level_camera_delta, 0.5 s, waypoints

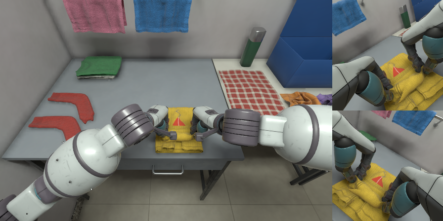R 116 533 358, -13 99 7, -16 -9 98, 0, tips 20 42 154, 31 61 154, 6 64 154. L -12 533 363, 13 99 7, -18 9 -98, 0, tips 22 -45 154, 31 -65 155, 6 -64 154. Base. Head 0 49. Camera 1353, 0 75 66, 100 0 0

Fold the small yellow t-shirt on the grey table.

R502498499492500498504t501498498i499516502m500516501 L499500498493499502504t500505498i499488500m499488500 B500500500
